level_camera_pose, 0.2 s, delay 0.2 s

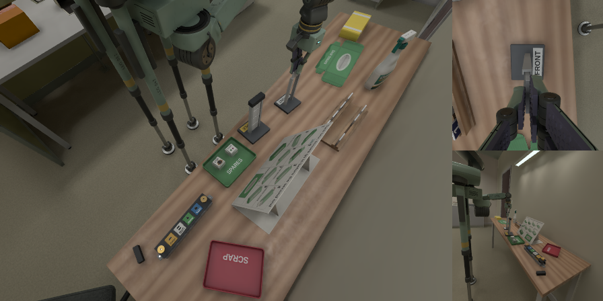R 222 554 621, 0 100 0, -66 0 75, 4. Base. Camera 745, -5 88 47, 100 5 0
R556639405500600500434500575004 B500500500

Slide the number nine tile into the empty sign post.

R556641405500600500434500575000
